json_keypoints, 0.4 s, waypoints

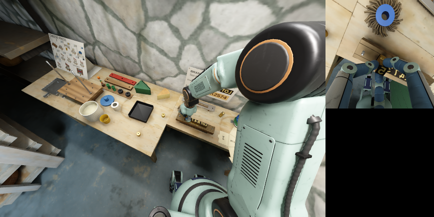R 408 125 86, 6 -6 -100, -24 -97 4, 14, tips 0 -10 144, 15 7 145, -17 8 145. Base. Camera 41 222 717, 53 9 -84, 16 -99 0
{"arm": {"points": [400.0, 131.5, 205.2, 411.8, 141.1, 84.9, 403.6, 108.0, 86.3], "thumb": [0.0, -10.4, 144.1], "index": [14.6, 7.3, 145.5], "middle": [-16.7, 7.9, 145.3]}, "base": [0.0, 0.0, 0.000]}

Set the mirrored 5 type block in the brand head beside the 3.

{"arm": {"points": [396.5, 129.3, 198.9, 406.5, 132.4, 78.9, 401.7, 112.7, 79.7], "thumb": [0.0, -1.4, 139.3], "index": [-6.4, 1.3, 133.5], "middle": [4.3, 1.9, 134.3]}, "base": [-0.1, -0.1, 0.000]}
